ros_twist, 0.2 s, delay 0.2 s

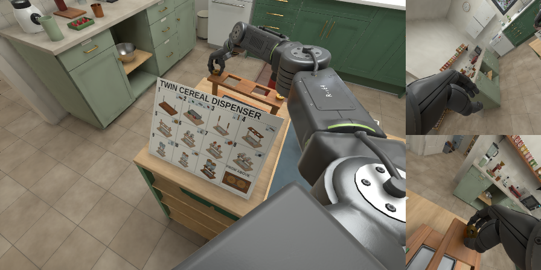R 671 -461 180, 0 0 -100, 96 26 0, 21, tips 12 23 104, 22 56 105, 4 56 105, -8 34 53, -18 33 49. L 572 330 455, 36 -11 -93, -79 50 -36, 16, tips 13 -25 105, 20 -53 105, 5 -54 106, -8 -34 55, -18 -33 50. Base. Head -33 52. Camera 118 -41 636, 52 -33 -79, -54 -84 0

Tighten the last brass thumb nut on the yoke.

right_twist: {linear: {x: 0.000, y: 0.000, z: 0.000}, angular: {x: 0.00, y: 0.00, z: 0.00}}
right_gripper: {position: 0.003}
right_thumb: {thumb_x: -0.001, thumb_y: 0.005, thumb_z: -0.003}
right_index: {index_x: 0.000, index_y: 0.000, index_z: 0.000}
right_middle: {middle_x: -0.001, middle_y: -0.006, middle_z: 0.004}
right_ring: {ring_x: 0.000, ring_y: 0.000, ring_z: -0.007}
right_little: {little_x: -0.002, little_y: 0.000, little_z: -0.006}
left_twist: {linear: {x: 0.000, y: 0.000, z: 0.000}, angular: {x: 0.00, y: 0.00, z: 0.00}}
left_gripper: {position: 0.017}
left_thumb: {thumb_x: 0.000, thumb_y: 0.000, thumb_z: 0.000}
left_index: {index_x: 0.000, index_y: 0.000, index_z: 0.000}
left_middle: {middle_x: 0.000, middle_y: 0.000, middle_z: 0.000}
left_ring: {ring_x: 0.000, ring_y: 0.000, ring_z: 0.000}
left_little: {little_x: 0.000, little_y: 0.000, little_z: 0.000}
cmd_vel: {linear: {x: 0.000, y: 0.000}, angular: {z: 0.00}}
head: {pan: 0.00, tilt: 0.00}
